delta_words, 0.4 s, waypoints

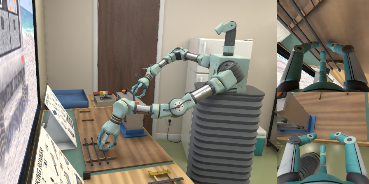R -4 447 1778, -56 71 -44, 3 54 84, 38, tips 0 -27 146, 23 14 146, -24 14 146. L -160 579 1138, -40 91 -13, 86 42 29, 25, tips 0 20 147, 18 -10 146, -18 -10 147. Base. Camera 611, 1 23 97, 100 -4 0

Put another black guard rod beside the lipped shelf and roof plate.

R right 0 open 1t500501500i500500500m500501500 L down 1 close 9t500495500i496502500m504502500 B500500500
